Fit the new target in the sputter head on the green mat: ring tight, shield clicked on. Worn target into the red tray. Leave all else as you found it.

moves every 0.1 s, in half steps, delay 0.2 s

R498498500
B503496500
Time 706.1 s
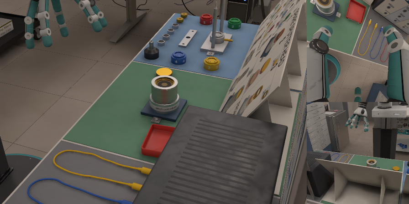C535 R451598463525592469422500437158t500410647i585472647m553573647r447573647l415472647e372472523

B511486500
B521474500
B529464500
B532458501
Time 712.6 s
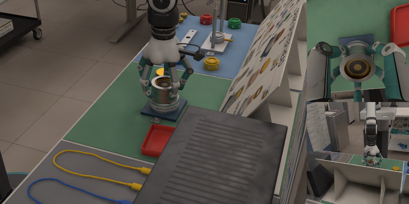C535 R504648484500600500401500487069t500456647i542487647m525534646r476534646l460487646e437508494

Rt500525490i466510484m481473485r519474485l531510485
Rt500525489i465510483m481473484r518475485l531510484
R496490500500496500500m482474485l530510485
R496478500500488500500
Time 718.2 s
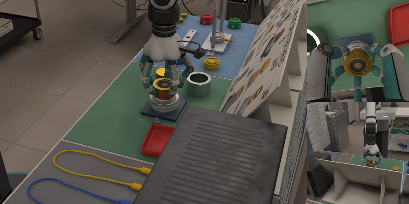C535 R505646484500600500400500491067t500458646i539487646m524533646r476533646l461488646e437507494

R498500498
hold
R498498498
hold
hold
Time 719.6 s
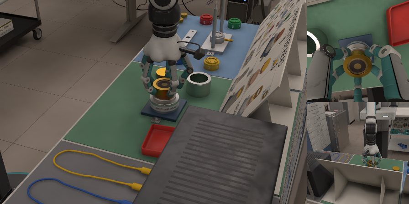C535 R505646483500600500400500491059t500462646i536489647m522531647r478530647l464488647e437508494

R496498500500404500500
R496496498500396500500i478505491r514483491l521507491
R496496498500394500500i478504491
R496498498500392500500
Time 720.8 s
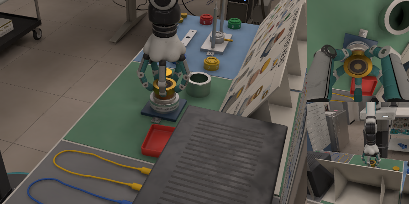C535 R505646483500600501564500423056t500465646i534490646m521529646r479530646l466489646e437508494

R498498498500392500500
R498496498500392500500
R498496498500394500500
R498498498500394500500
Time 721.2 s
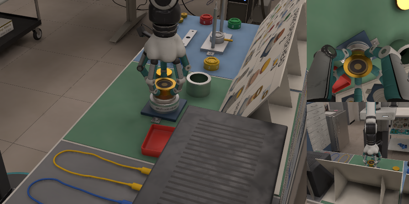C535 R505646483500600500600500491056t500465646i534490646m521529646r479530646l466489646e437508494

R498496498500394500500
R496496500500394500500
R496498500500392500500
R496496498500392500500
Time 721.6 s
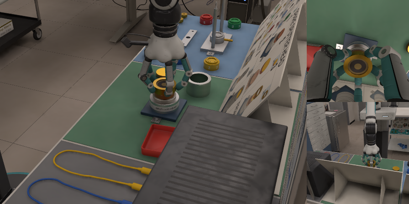C535 R505646483499600500577500564056t500465646i534490646m521529646r479530646l466489646e437508494

R496496498500394500500
R498498500500394500500
R496496500500392500500
R496496498500392500500
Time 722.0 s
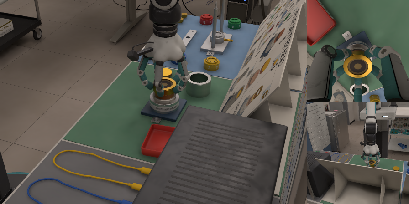C535 R505646483499600500509500600056t500465646i534490646m521529646r479530646l466489646e437508494

R496498498502394500500
R496496498502394500500
R496496500500406500500
R496498500500426500500
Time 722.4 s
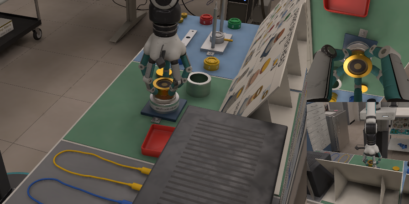C535 R505646483500600500436500577056t500464647i534490646m521529646r479530646l466489646e437508494

R496498500500454500500
R496498498500480500500
hold
hold
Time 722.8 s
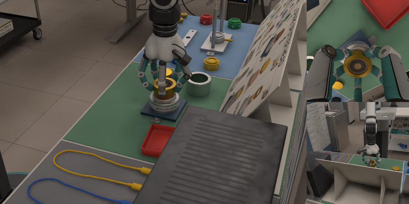C535 R505646483500600500408500539056t500464647i534490646m521529646r479529646l466489646e437507494

R496498500502498500500t500511496i485503495m491487495r509488495l514504495
R496498500500496500500t500503499i496501499m498497499r502497499l503501499
R496498498500496500500t500499500i501500500m500501500r500501500l499500500
Rr500501500
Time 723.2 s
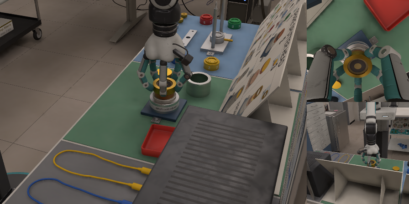C535 R505646483500600500407500538056t500464647i535489646m521529646r479529646l465489646e437507494

R498498498m500501500r500501500
R498498500500506500500t500500499i501500500m501501500r500501500l499500500
R498498500500526500500t500497500i503499500m502503500r498503500l497499500
R498498500500550500500t500496500i504498500m503503500r498503500l496499500
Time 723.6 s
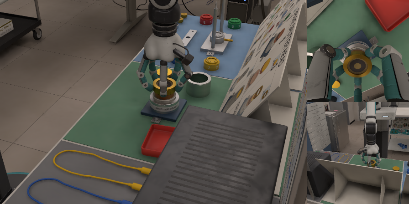C535 R505646483500600500407500537060t500462647i536489647m522531646r478531646l464488646e437507494

R498498498500578500500i502499500m502502500r499502500l498500500
R498498498500596500500i501499500
R498498498500604500500r499500500l500499500
R498498498500606500500l500499500
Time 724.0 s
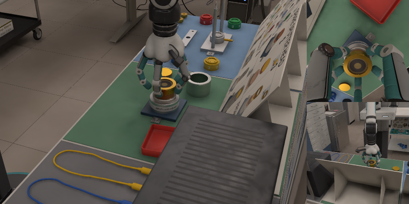C535 R505646483500600500432500573067t500458647i539488647m525533647r476534646l460488646e437508494

R498498498500606498500
R498498500500606498500
R498496500500606500500
R496498498500606500500
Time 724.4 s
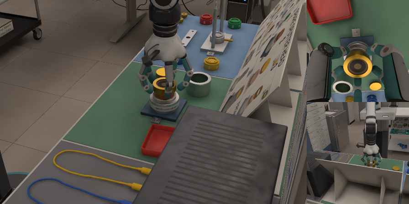C535 R505646483500600500502500600067t500458647i539487647m525534647r476534646l461487646e437507494

R498498498500606500500
R498498498500606500500
R498498500500606500500
R496498500500606498500
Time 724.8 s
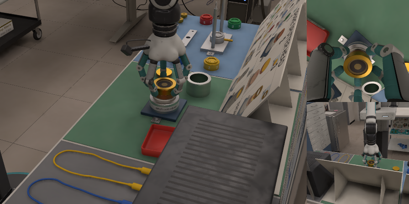C535 R505646483500600500572500569067t500458647i539487647m525534647r476534646l461487646e437508494

R498498498500606498500
R498498498502606500500
R498498498502608500500
R498498498500608500500
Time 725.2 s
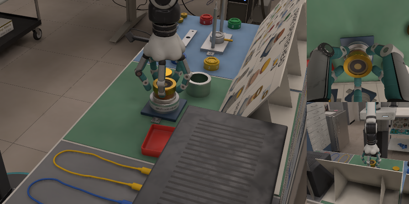C535 R505646483500600500600500498067t500458647i539487647m525534647r476534646l461487646e437508494

R496498498500606500500
R496498500500606500500
R498498500500606500500
R498498498500606498500
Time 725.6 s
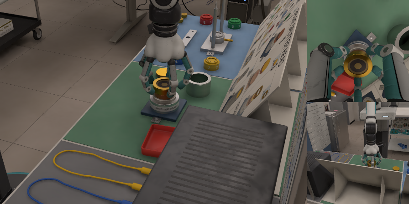C535 R505646483500600500569500428067t500458647i539487647m525534647r476534646l461487646e437508494

R498498498500602498500
R498496498500588500500
R498498500500568500500
R498498500500538500500
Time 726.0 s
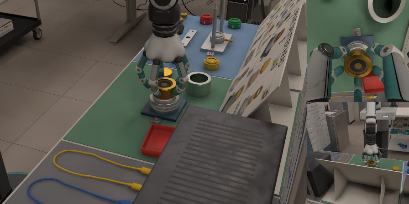C535 R505646483500600500500500400067t500458647i539487647m525534647r476534646l461487646e437508494

hold
hold
R496498498
Rt500502500i498500500m499499500r501499500l501501500
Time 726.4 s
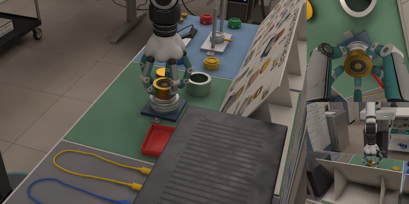C535 R505646484500600500477500403067t500458647i539487647m525534647r476534646l461487646e437508494

R498498498500502500500t500505500i495501500m497496500r503496500l504502500
R498498498500506500500t500505500
Rt500505500i495502500m497496500r503496500l504501500
Rt500501500i500501500m497497500r502497500l504501500
Rt500504498i494502498m497496498r503496498l505501498
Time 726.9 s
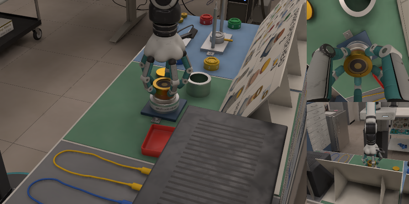C535 R505646483500600500474500403060t500462647i536488647m523531647r478531646l464488646e437508494

R498498500500496500500t500511496i485505494m491488495r508489495l513504495
R498498500500476500500t500517493i477508490m487482490r513482491l520507491
R498498498500450498500t500517494i477508490m486481490r513482491l521507491
R498496498500422498500i478507491r514482491
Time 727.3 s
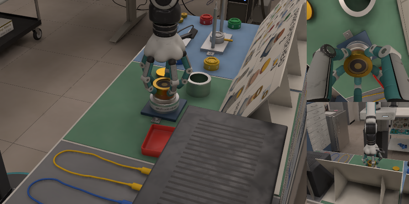C535 R505646483500600500481500402056t500464646i535489646m521530646r478529646l466489646e437508494

R496496498500402500500m488481491
R498496498500396500500i478506491r514483491
R498496498500394500500
R498496500500394500500
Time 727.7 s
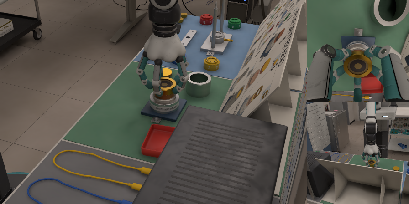C535 R505646483500600500545500411056t500464646i534489646m521529646r479529646l466489646e437507494

R498496500500394500500
R498496500500392500500
R498496500500392500500
R498496500500394500500
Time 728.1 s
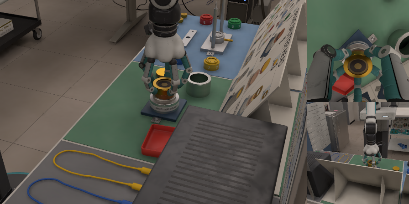C535 R505646483500600500595500469056t500464646i534489646m521529646r479529646l466489646e437507494

R496496498500394500500
R496496498500394500500
R496496500500394500500
R496496500500394500500
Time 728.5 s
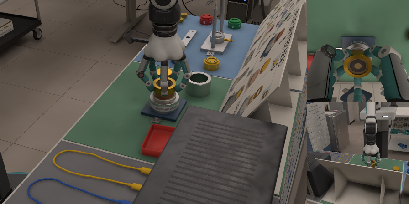C535 R505646483500600500589500545056t500464646i534489646m521529646r479529646l466489646e437507494

R496496500500394500500
R496496500500392500500
R496496500500392500500
R496496500500394500500r515483491
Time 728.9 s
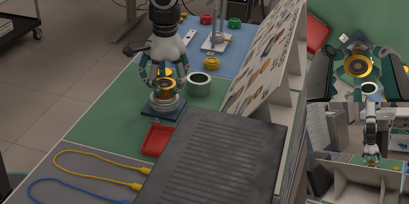C535 R505646483500600500531500595056t500464646i534489646m521529646r479529646l466489646e437507494

R496496498500394500500
R496496498500394500500
R496496498500394500500
R496496498500396500500
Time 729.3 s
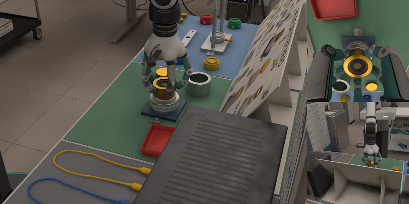C535 R505646483500600500455500589056t500464646i534489646m521529646r479529646l466489646e437507494

R496496498500412500500
R496496498500432500500
R496496498500462500500
Rm489480491l520506492
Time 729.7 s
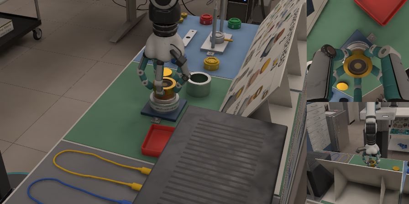C535 R505646483500600500410500544056t500464646i534489646m521529646r479529646l466489646e437507494

R496496498500498500500
hold
hold
R496496498500498500500t500512496i483505494m491485494r511487494l515505495
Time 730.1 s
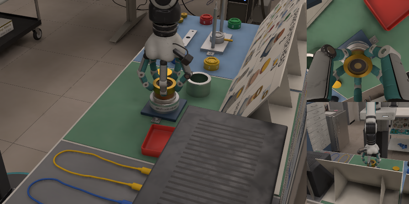C535 R505646484500600500408500539056t500464646i534488646m522529646r479529646l466489646e437507494

R496496498500496500500t500504498i494502498m497495498r504496498l505502498
Rt500499500i501500500m500501500r500501500l499500500
hold
R498498498m501500500r500501500
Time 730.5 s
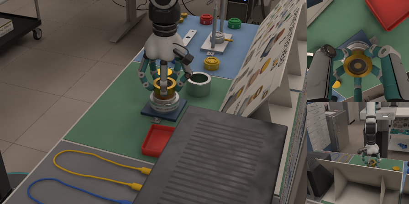C535 R505645483500600500407500537059t500462647i536488647m522530646r478530646l464489646e436507494

R498498498500504500500t500500499i501500500m501500500l500500499
R498498498500524500500t500497500i502499500m502502500r499502500l498499500
R498498498500550500500i503499500m502503500r498503500l497499500
R498498498500578500500t500497500m501502500r498502500
R496498500500596500500
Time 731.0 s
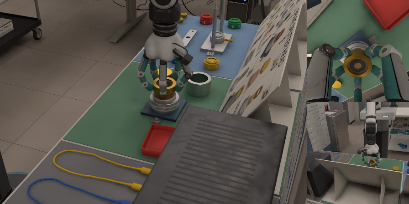C535 R505645483500600500412500548062t500460646i537487647m524531646r477532646l463488646e437507494

R496498500500604500500i501500500m500501500
R498498500500606500500
R498498498500606500500r500501500l499499501
R498498498500606500500
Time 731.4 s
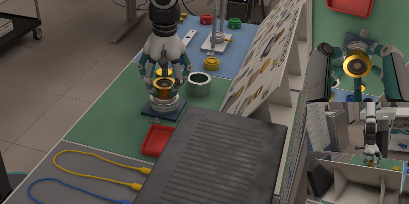C535 R505645483500600500464500593067t500458646i539487647m524533646r476533646l461488646e437507494

R498498498500606500500
R498498500500606500500r499500500
R498498500500606500500
R498498498500606500500
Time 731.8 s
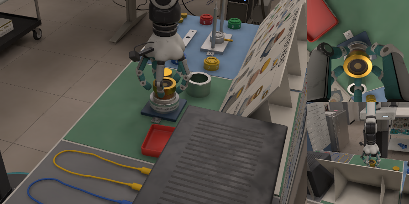C535 R505645483500600500540500592067t500458646i539487647m524533646r476534646l460487647e437507494

R498498498500606500500
R496498498500606500500
R496498500500606500500
R498498500500606500500
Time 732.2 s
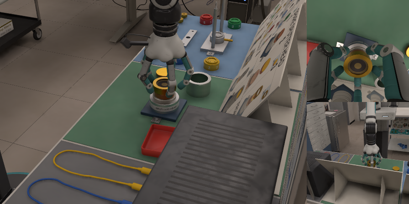C535 R505645483500600500593500537067t500458646i539487647m524533646r475534646l460487647e437508494

R498498498500606500500
R498498498500606498500
R498498498500606498500
R498496498500606500500
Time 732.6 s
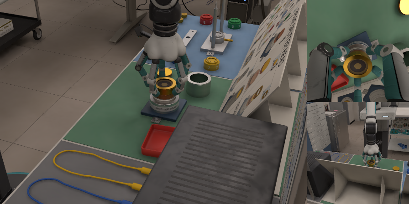C535 R505646483500600500592500460067t500458646i539487647m524533646r475534646l460487647e437507494

R498498498500606500500
R498498500500606500500
R496498500500604500500
R496498498500588500500
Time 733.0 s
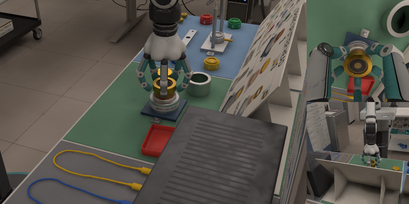C535 R505646483500600500537500407067t500458646i539487647m524533646r475534646l460487647e437508494

R498498498500566498500
R498498498500538498500
hold
hold
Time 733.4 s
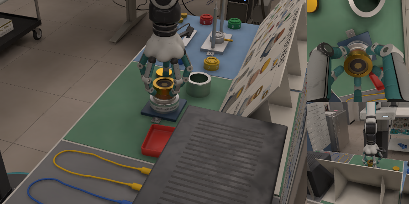C535 R505645483500600500480500402067t500458646i539487647m524533646r475534646l460487647e437507494

hold
R498498500500502500500t500503500i497501500m498497500r502498500l504501500
R498498500500506500500t500504500i495502500m497496500r503497500l505502500
Rt500504500r503497500l505502500
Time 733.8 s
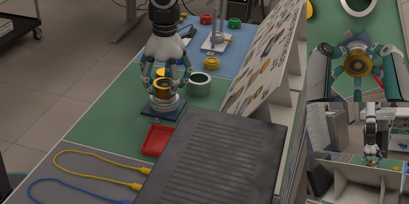C535 R505645483500600500477500403066t500459646i539487647m524533646r475533646l460487647e437507494

Rt500504500i495502500m497496500r503497500l505502500
Rt500504500i500501500m501500500r503496500
R496498498500496500500t500503499i494502498m497495498r503496499l506502498
R496498498500474500500t500509497i485505494m491488495r508489495l514505494
R498498498500448500500t500515494i477507490m486481490r513482491l522507490
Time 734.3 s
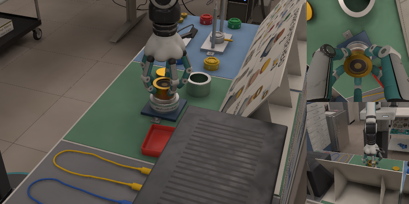C535 R505645484500600500475500403059t500463647i536488647m523531647r478530647l465489647e437507494

R498496498500422500500t500515494i476508490m486481490r513482491l522507490
R498496498500404500500i477507490
R498496500500396500500l522508490
R498496500500394500500
